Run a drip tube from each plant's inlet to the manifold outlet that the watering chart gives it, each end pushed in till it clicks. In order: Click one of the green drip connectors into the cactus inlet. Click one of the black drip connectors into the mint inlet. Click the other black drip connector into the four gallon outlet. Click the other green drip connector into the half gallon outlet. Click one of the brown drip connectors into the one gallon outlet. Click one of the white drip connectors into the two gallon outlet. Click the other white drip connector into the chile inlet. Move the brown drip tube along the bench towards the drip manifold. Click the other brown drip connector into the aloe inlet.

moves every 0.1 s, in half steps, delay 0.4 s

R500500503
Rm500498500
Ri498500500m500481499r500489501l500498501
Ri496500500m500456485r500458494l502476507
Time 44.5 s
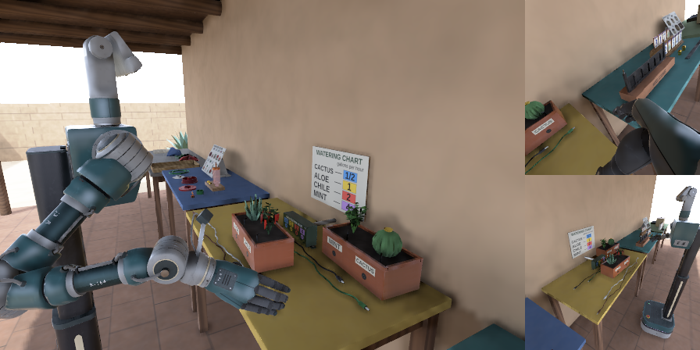C513 R496597389549558565579501439096t515488623i521606624m504606625r487607622l472604602e371582367

Ri495500500m502445462r502437467l506446496
Rm502459456r503449447l507439468
Ri498500500m502482469r502477457l505461455
Rl501489465
Rm500499494r500500496l500500486
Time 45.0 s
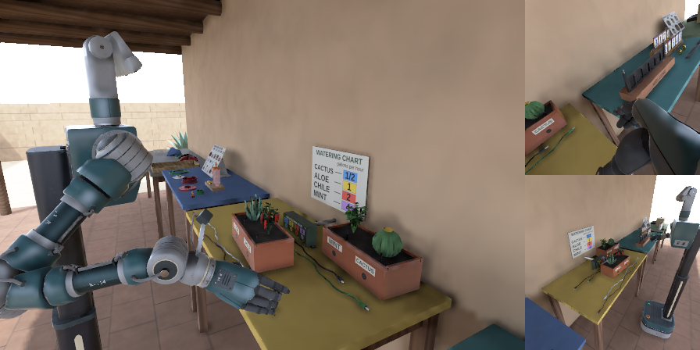C513 R496597389549558565579501439086t515488623i518605624m504572617r487577620l473589608e371582367

Rm500500496r500500498l501500496
Rr500500498l501500498 B501499504
Rr500500498l501500498 B504495514
Rm500500499r500500498 B507490528
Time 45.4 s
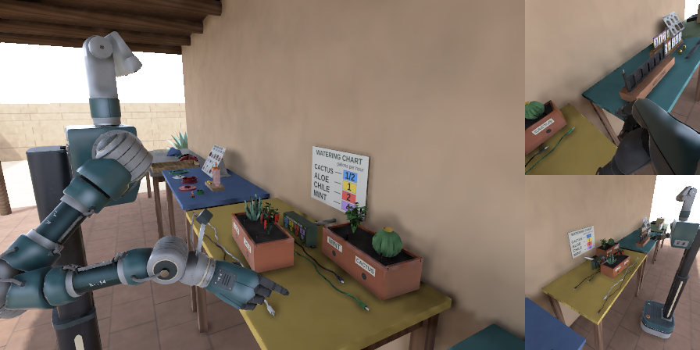C513 R496597389549558565579501439072t515488623i516605624m506543578r490539571l478538564e371582367

Rr500500498l500500499 B511485542
B515480554
Rr500501499l500501499 B518477563
Rr500501499 B520475571
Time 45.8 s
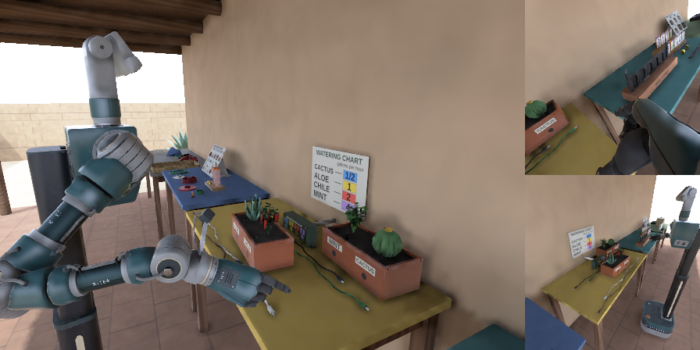C513 R498596392548558566581501441072t515488623i515605624m506543575r490539568l479538561e373582367

B522474576
B522473578
B522473577
B521474574
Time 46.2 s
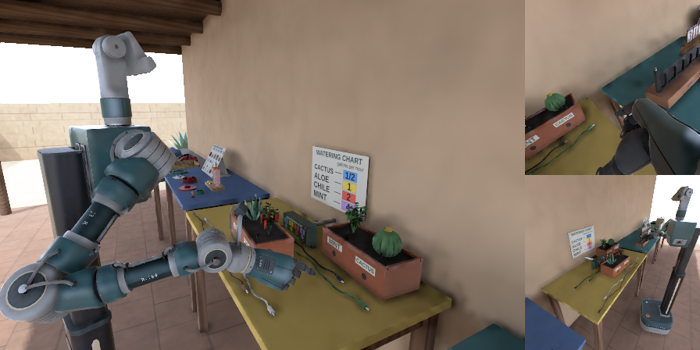C513 R516597409536558573589501455072t515488623i515605624m506543574r490540567l479539560e394583364

B519476568
B516479559
B513483549
B510487536
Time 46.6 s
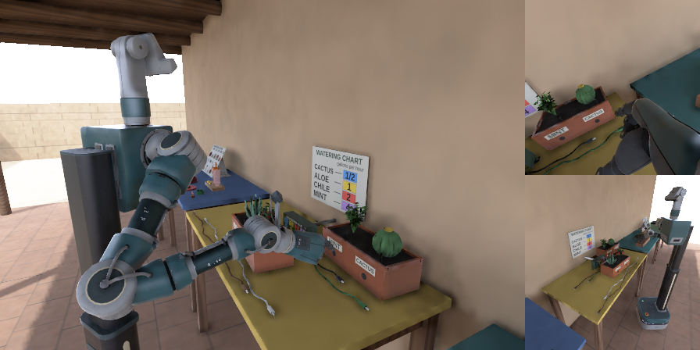C513 R534597437519558579597501476072t515488623i515605624m506543574r490540566l479539560e424582366

B506492522
B502497509
hold
hold
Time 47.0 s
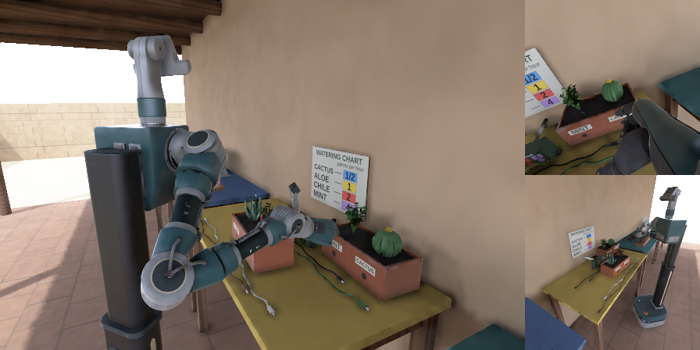C513 R543597460506558581600501492072t515488623i515605624m506543574r490540566l479539560e448582372

hold
hold
hold
hold
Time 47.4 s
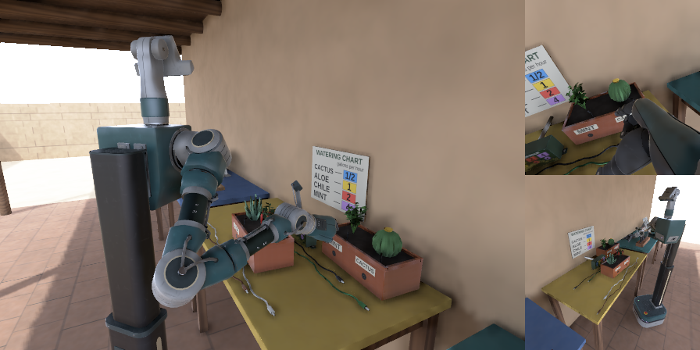C513 R543597463504558581600501495072t515488623i515605624m506543574r490540566l479539560e453582374

hold
hold
hold
R500498507502500499500
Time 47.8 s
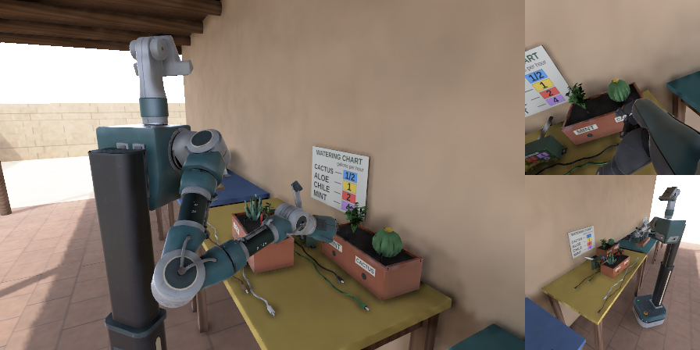C513 R544597463504558581600501495072t515488623i515605624m506543574r490540566l479539560e453582374

R500494513503498498500
R498490521506498495500e511502502
R499486528508496491500e514504502
R499482536510496490500e515506504
R502478539510496487500e519508506
R504474539512494483500e522508506
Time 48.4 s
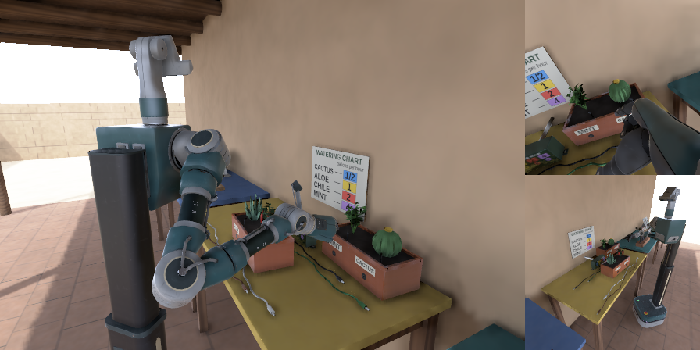C513 R544596464504557582600500495072t515488623i515605624m506543574r490540566l479539560e453583375

R509474538510494477500e525508506
R514474535507496472500e529506506
R518472534505496466500e534504505
R522470533503494460500e536504505
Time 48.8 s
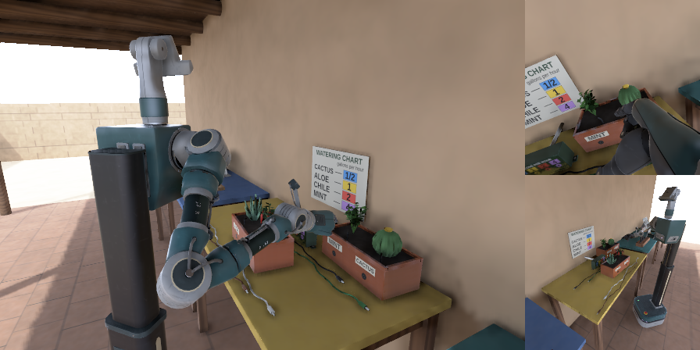C513 R544592471505551586600493498072t515488623i515605624m506543574r490540566l479539560e456584376

R521468534501492454500e542504506
R516466538500490450500e545504506
R508466544500488447500e546502508
R499464548500484443500
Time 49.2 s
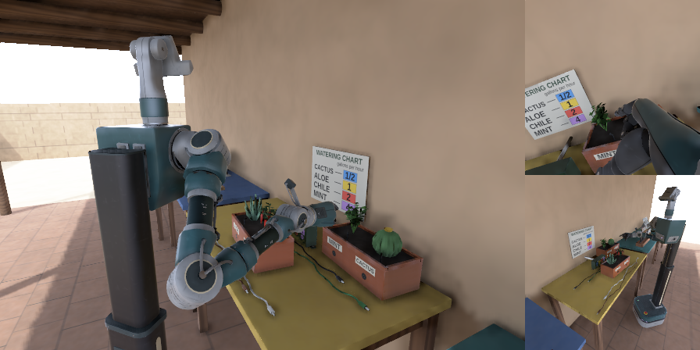C513 R547587478511545589597474501072t515488623i515605624m506543574r490540566l479539560e461586377

R485466554498480441500
R472470556499476438500e554500512
R459476558496470435500e556498515
R444486559495464434500e559494516
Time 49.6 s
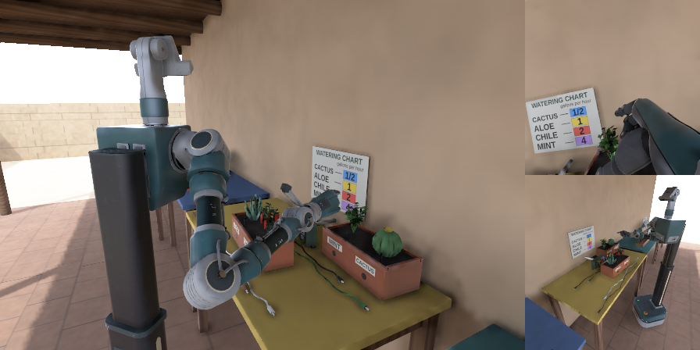C513 R551580486519539590582443507072t515488623i515606624m506543574r490540566l479539560e470587379

R432500559494458432500e563490518
R421518552491452432500e564488519
R412536543487446430500e564484522
R407556530483440430500e565482524
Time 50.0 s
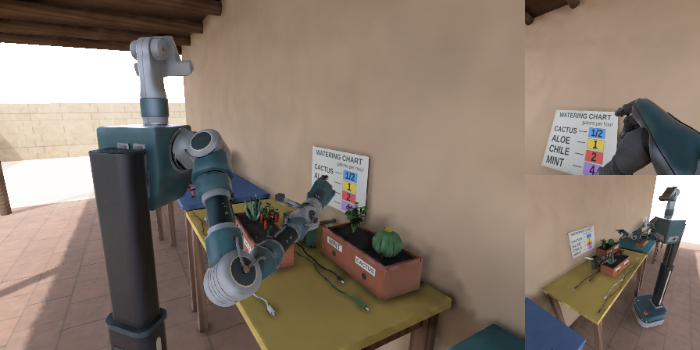C513 R546573497519532593547414520072t515488623i515606624m506543574r490540566l479539560e481586381

R408578514478434431500e566478525
R414600492474428435500e566474525
R421614472468422437500e572468529
R415600466466420455500e580462537
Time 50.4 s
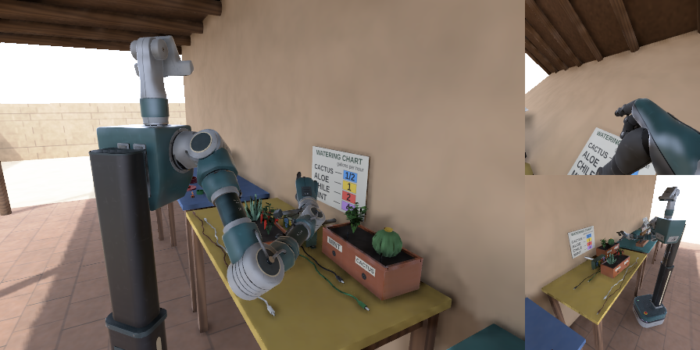C513 R530576508502532595491406532072t515488623i515606624m506543574r490540566l479539560e493584385

R400550480470426487500
R390500493471434514500
R391472492468440524500
R404464479462442523500
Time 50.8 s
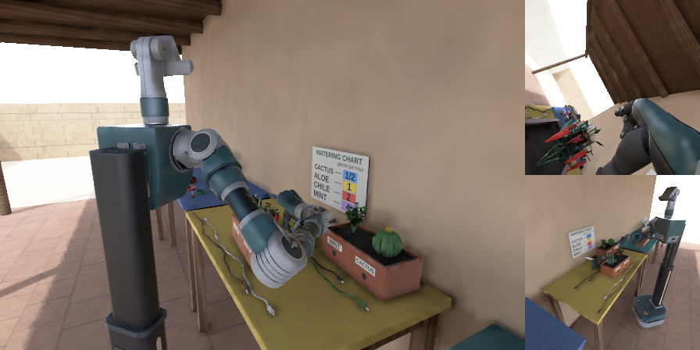C513 R511597506477553582435429527072t515488623i515606624m506543574r490540566l479539560e506580390

R422464466459444518500
R440464457457448512500e546472561
R456466455458452504500e540468557
R469468456459456498500e535468554
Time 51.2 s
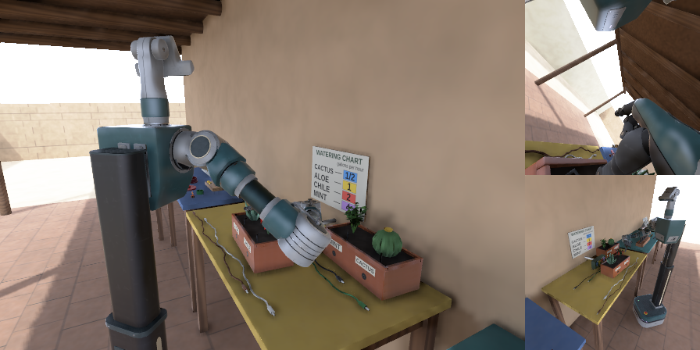C513 R489602502443566549427432506072t515488623i515606624m506543574r490540566l479539560e521573402

R479474458464458492500e529472548
R485488464475462486500e525474546
R488504471490464483500e521476544
R492514476499466478500e518478541
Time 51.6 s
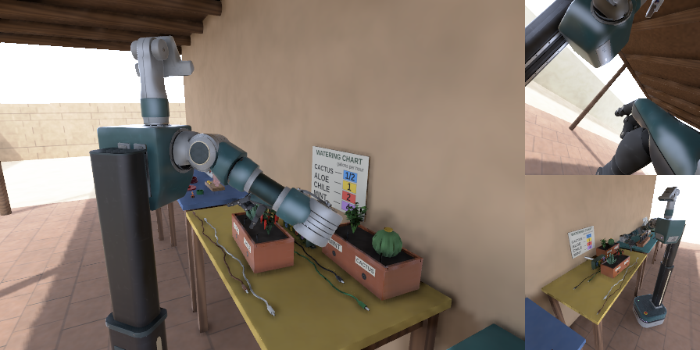C513 R476595492427568503432427501072t515488623i515606624m506543574r490540566l479539560e531568415

R500518477502466476500e517476540
R506516478502468476500e516472538
R512514479502470476500e515470536
R519514478501470474500e514470532
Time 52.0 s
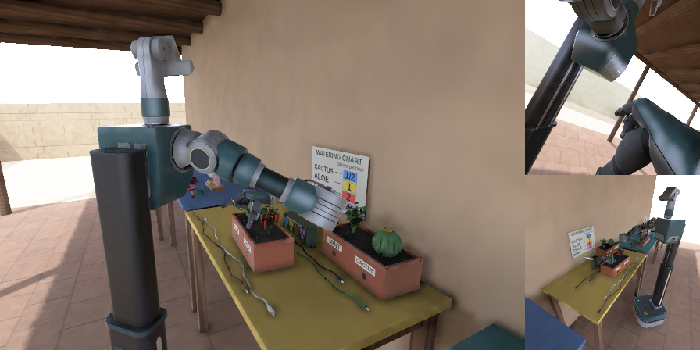C513 R473593483437572471426433494072t515488623i515606624m506543574r490540566l479539560e536563425

R524512479501472474500e513468528
R528510481499474476500e512466526
R531508482499476476500e511464522
R534504482498476474500e510464520
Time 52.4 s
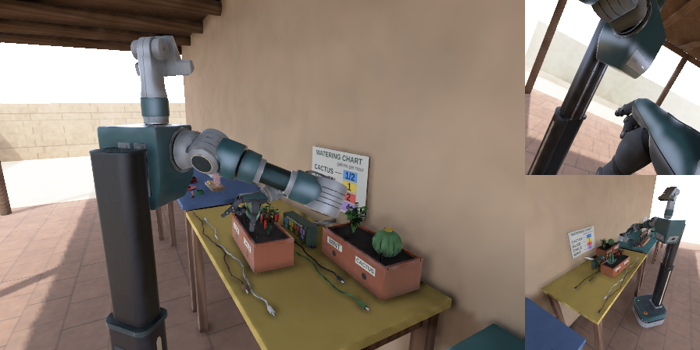C513 R476597479459581459420446475072t515488623i515606624m506543574r490540566l479539560e539558433

R537502482498478474500e509464516
R538500484499480476500e508464514
R538498484498482477500e507466510
R536496485498484477500e506468508
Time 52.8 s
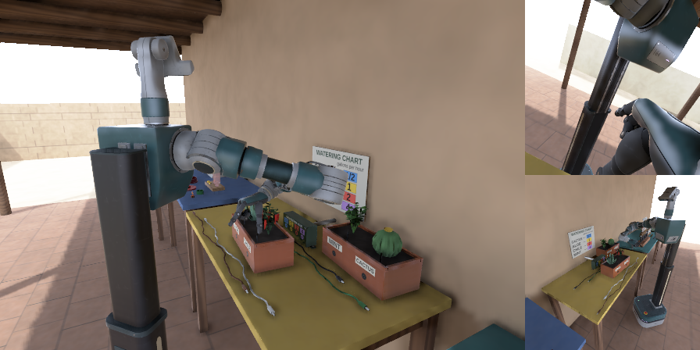C513 R483599475482587453418461459072t515488623i515606624m506543574r490540566l479539560e542551439

R538496487497486480500e505468506
R536494488497486480500e505470504
R535492486497486480500e504472502
R533490488498488481500e503474498
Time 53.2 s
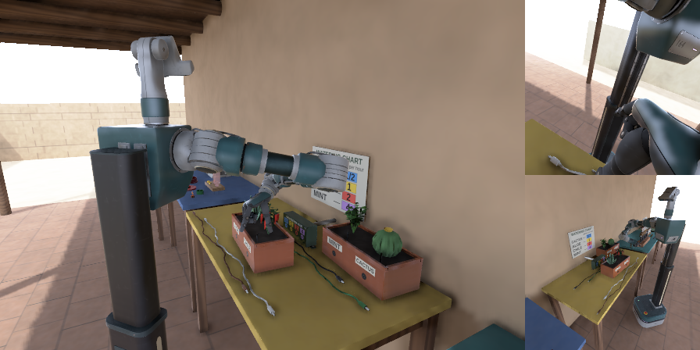C513 R493600471505587451419475447072t515488623i515606624m506543574r490540566l479539560e543544442

R532490489497490482500e503472500
R529490488496492485500e502476499
R526490491496492485500e502482499
R523490490498494487500e500484497
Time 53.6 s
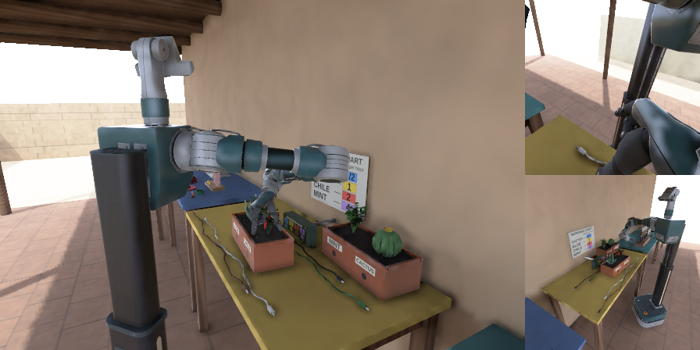C513 R502598469522584451422486439072t515488623i515606624m506543574r490540566l479539560e544538443

R521490492498494487500e502482496
R518490491499494488500e500484497
R514492492498496491500e501488494
R511494494498496494500e500492497
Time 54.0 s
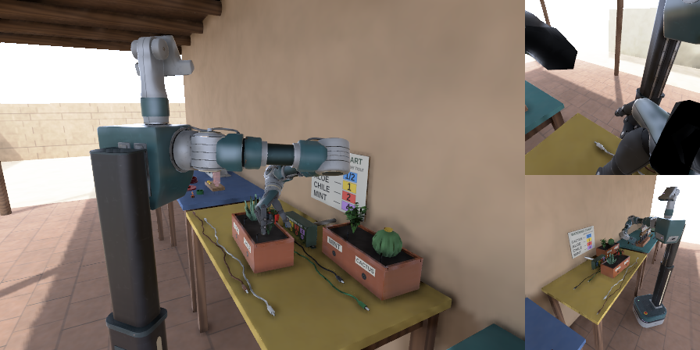C513 R509596467535580451425493435072t515488623i515606624m506543574r490540566l479539560e545533443

R509494496498498494500e500494497
R506494495499498496500e500494497
R502496496499498496500
R500498497
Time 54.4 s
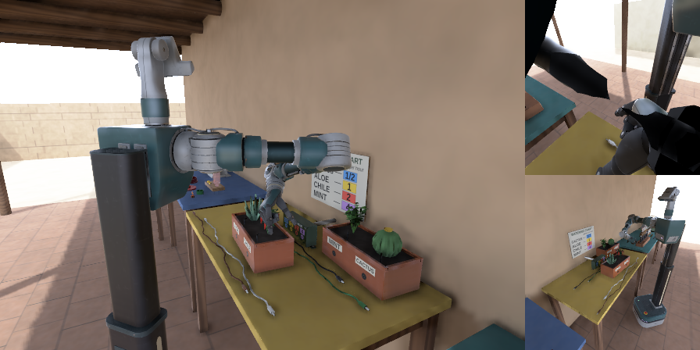C513 R514594465543576452427498432072t515488623i515606624m506543574r490540566l479539560e545529443

hold
hold
hold
hold
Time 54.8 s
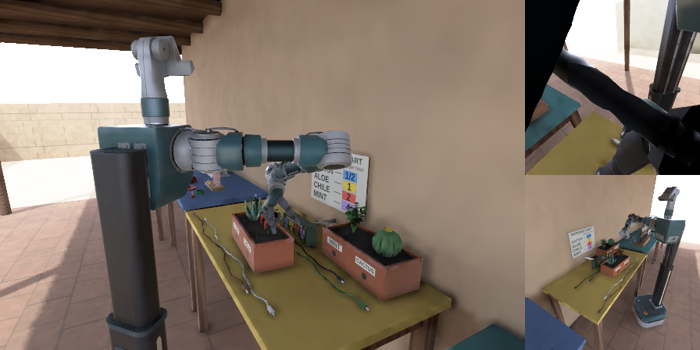C513 R516593465546575452428500431072t515488623i515606624m506543574r490540566l479539560e545528443

R496498498
R493498498
R493498498
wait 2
R515514496503500500500t500503501i500497501
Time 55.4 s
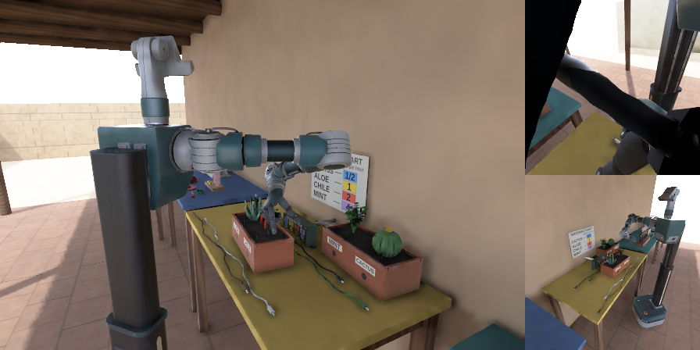C513 R516593464546574452428500430072t515488623i515606624m506543574r490540566l479539560e545528443

R535530494505500504500t500509502i500492502
R557548492508500507500t500511501i500489501
R571560492509500508500t500511500i500487499
R577568490509500508500t500509498i500489494
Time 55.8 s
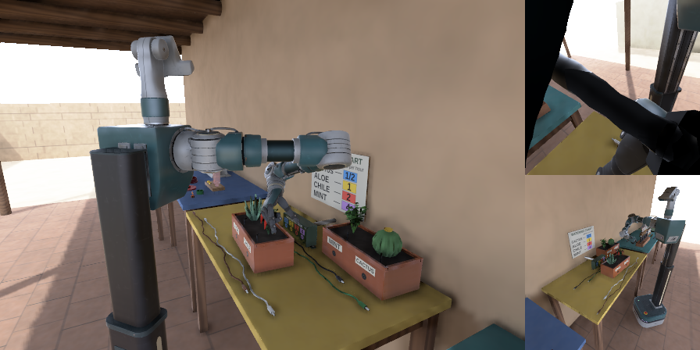C513 R516593464546574452428500430072t515488623i515605624m506543574r490540566l479539560e545528443

R579568488510500507500t500509492i500488486
R580568490510498507500t500512485i500489484
R582568489510498507500t501510485i501490489
R582568489510498507500t501510489i501490495e500510510
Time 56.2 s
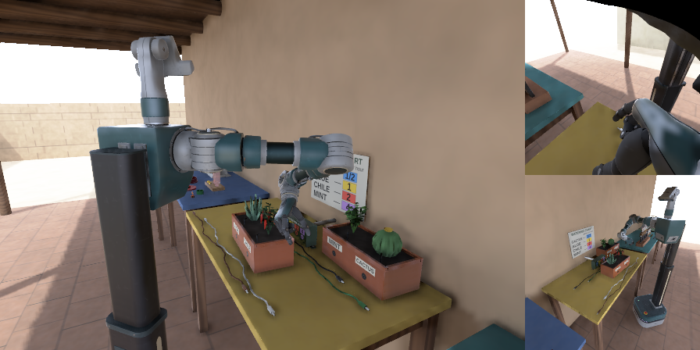C513 R529604463542579455428499431051t515501624i516591625m506543574r490540566l479539560e545530437

R580568490510500507500t501511495i501492499e500508517
R581568492510500507500t500505498i501498499m500500499r500500499l500500499
R581566492512498509500t500501500i500498500m500501500l500500499
R577564490510498507500t500501500m500500501l501500500
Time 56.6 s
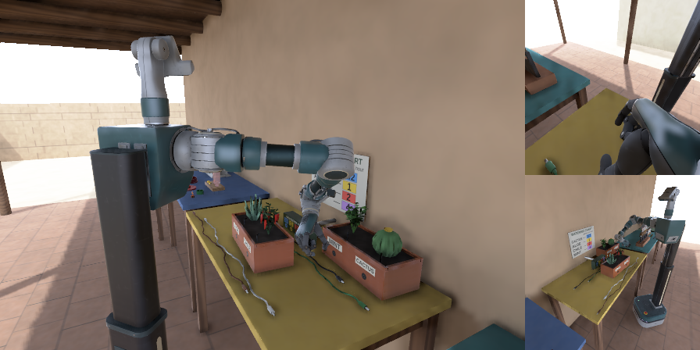C513 R546619461537584460428499431030t516515609i516576608m506543574r490540566l479539560e545533435

R570558490509498506500m500500501l500500501
R552544493508500504500t500503500
R534528495507500502500t500506498i501493498m500500498r500500499l500500499
R515514496t500502500i500499500m500500499r500500501l501500500
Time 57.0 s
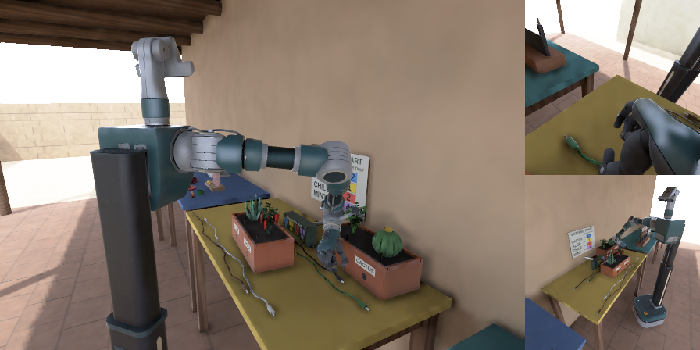C513 R563634459531589466428499431021t517521607i517570607m506544574r490540566l479539559e544536440

Ri500501500r500500501
R497498500m500500501l500500501
hold
hold
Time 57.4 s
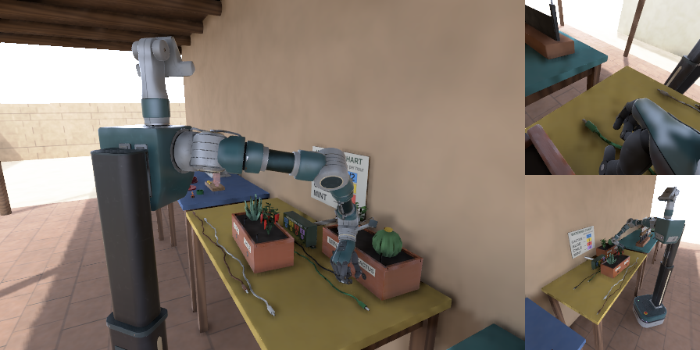C513 R573643458528591470428500431014t517526606i517566607m506543573r490540565l479539559e544542446

hold
R501504482500502500500
R504510465500504500500
R507516450500504500500
R508518447500504500500
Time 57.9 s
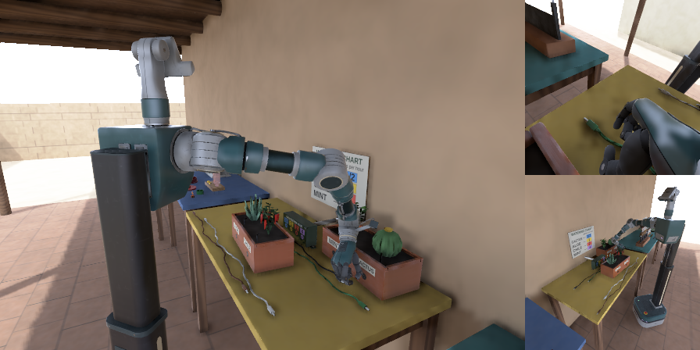C513 R574643458528591471428500431016t517525607i517569607m506543574r490540566l479539560e543542446

R506516455500506500500
R503510468
R500504483
hold
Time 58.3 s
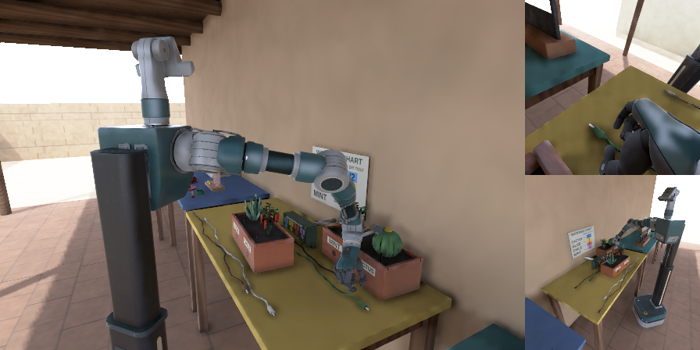C513 R575646451527591470426500432016t517525607i517569607m506543574r490540566l479539560e543543444

hold
hold
R497510500
R497522500
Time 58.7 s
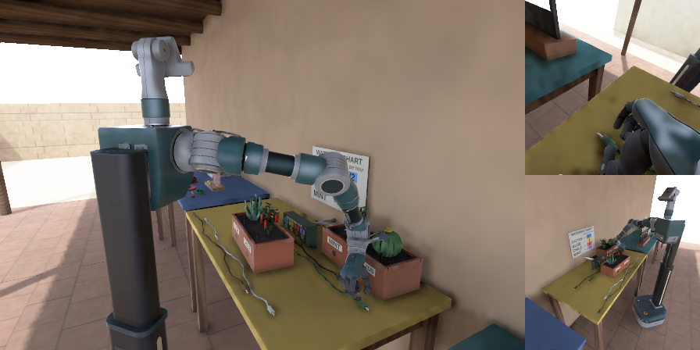C513 R576648445527591469425500434016t517525607i517569607m506543574r490540566l479539560e543544441

R496528501
R496526498
R496524498
R496518498
R497510500
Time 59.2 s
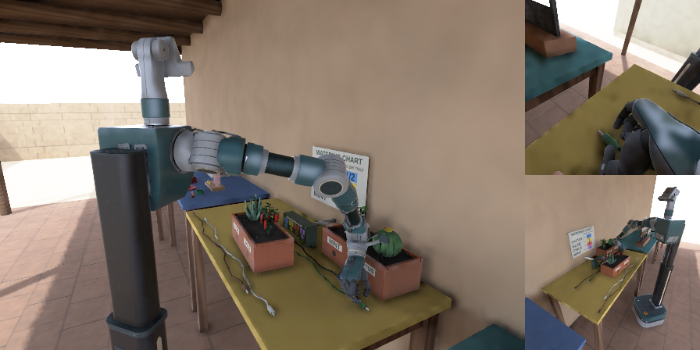C513 R576651445527591469425500434016t517525607i517569607m506543574r490540566l479539560e543546443

hold
hold
R499504498
R499508498
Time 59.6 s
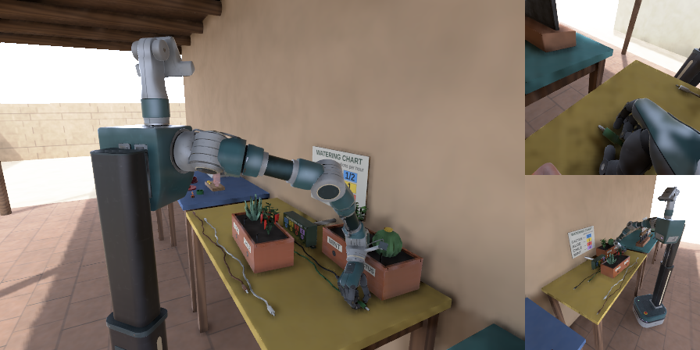C513 R576656445527591469425500434016t517525607i517569607m506543574r490540566l479539560e542550446

hold
hold
hold
Rt501503500i500498500
